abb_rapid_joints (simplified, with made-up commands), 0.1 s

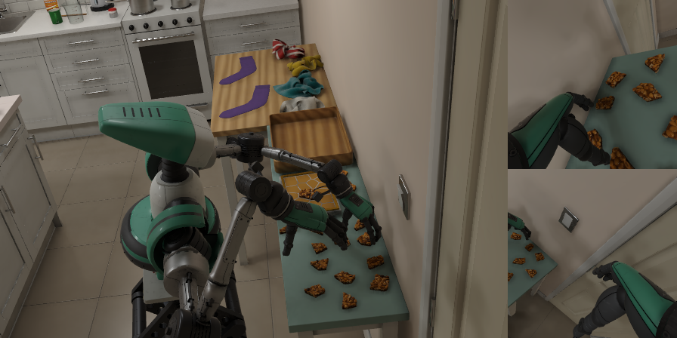R joints 116 95 -54 118 -80 106 -156, 318 -395 421, 3 -1 -100, 100 0 3, 96, tips 15 -12 123, 21 106 124, 4 106 125, -13 107 122, -28 104 102. L joints 72 32 -73 91 66 -57 7, 551 5 65, 1 -2 -100, -65 76 -2, 90, tips 15 6 124, 24 -100 125, 7 -100 125, -10 -40 66, -21 -39 60. Torso joints 269. Base. Camera 131 -1295 1229, 8 83 -54, 98 -17 -12
T_ROB_R: MoveAbsJ [116.5,94.7,-53.9,117.6,-80.3,105.6,-155.6], v10, fine, tool0;
T_ROB_R: g_MoveTo 96.0;
T_ROB_R: Set_thumb [15.0,-12.0,123.1];
T_ROB_R: Set_index [21.1,105.7,124.2];
T_ROB_R: Set_middle [4.0,106.3,125.3];
T_ROB_R: Set_ring [-12.5,106.7,121.6];
T_ROB_R: Set_little [-28.1,104.4,102.2];
T_ROB_L: MoveAbsJ [72.3,32.0,-72.8,91.3,65.9,-56.5,7.5], v10, fine, tool0;
T_ROB_L: g_MoveTo 90.5;
T_ROB_L: Set_thumb [14.5,5.9,124.0];
T_ROB_L: Set_index [23.6,-99.7,125.4];
T_ROB_L: Set_middle [6.7,-99.5,125.4];
T_ROB_L: Set_ring [-9.6,-40.3,65.8];
T_ROB_L: Set_little [-20.9,-39.2,59.6];
Set_torso [268.7];
Set_base [0.0,0.0,0.0];

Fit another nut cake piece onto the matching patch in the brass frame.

T_ROB_R: MoveAbsJ [116.5,94.7,-53.9,117.6,-80.2,105.6,-155.6], v10, fine, tool0;
T_ROB_L: MoveAbsJ [72.6,23.7,-72.4,78.8,76.5,-55.5,-13.5], v500, fine, tool0;
T_ROB_L: g_MoveTo 90.2;
T_ROB_L: Set_thumb [14.6,5.8,124.0];
T_ROB_L: Set_index [23.5,-99.6,125.4];
T_ROB_L: Set_middle [6.6,-99.7,125.4];
T_ROB_L: Set_little [-20.6,-39.2,59.7];
Set_base [0.1,-0.2,0.0];
